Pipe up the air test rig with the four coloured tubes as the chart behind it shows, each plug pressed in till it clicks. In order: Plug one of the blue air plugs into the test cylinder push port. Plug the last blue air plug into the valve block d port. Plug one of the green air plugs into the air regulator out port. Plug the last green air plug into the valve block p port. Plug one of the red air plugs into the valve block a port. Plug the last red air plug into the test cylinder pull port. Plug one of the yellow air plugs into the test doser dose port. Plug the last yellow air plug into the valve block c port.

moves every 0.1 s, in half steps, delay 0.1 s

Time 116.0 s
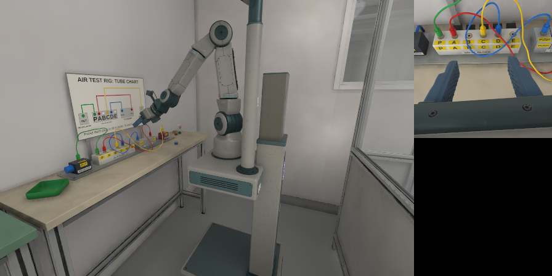C514 R407543486423557528534500594060e510444472

done
